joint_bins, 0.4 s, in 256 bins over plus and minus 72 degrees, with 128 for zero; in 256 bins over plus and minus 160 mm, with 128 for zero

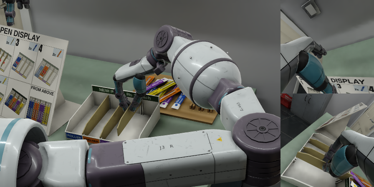R joints -28 95 73 115 126 -68 -47, 584 -363 97, -1 9 -100, 30 95 8, 0, tips 22 47 152, 30 65 155, 6 66 154. L joints 143 28 -73 96 72 -98 64, 783 6 321, 0 0 -100, -100 0 0, 119, tips 22 14 152, 30 -130 154, 6 -130 154. Torso joints 268. Base. Camera -589 -543 852, 85 10 -52, 9 -99 -5

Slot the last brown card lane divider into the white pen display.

128 128 127 128 128 129 128 0 128 128 128 128 128 128 128 128 128 128 128 128 128 128 128 128 255 128 128 128 128 128 128 128 128 128 128 128 128 128
